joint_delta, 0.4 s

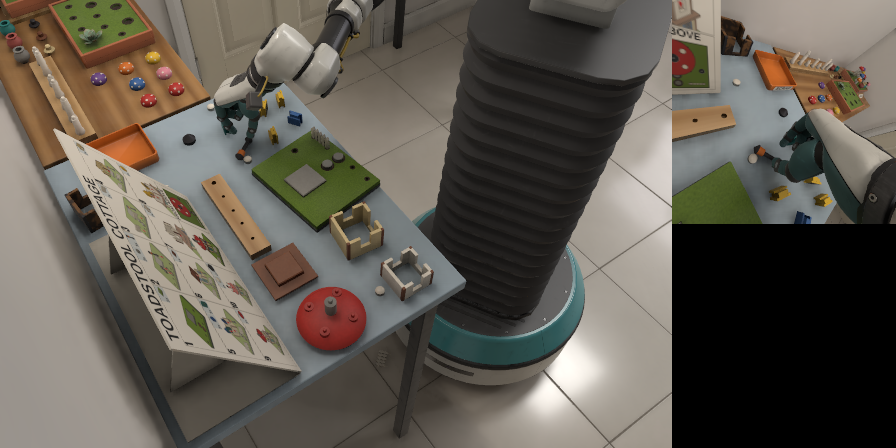R joints -8 39 108 2 -95 88, 342 -503 857, -1 1 -100, 16 -99 -1, 10, tips 15 29 125, 15 64 126, 6 44 74, -10 40 66, -21 39 60. Torso joints 382. Base. Camera 1009 54 1684, -53 -28 -80, -45 89 -2

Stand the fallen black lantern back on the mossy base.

R502492493492504499501t500500500i500500500m500500499r500500500l500500500
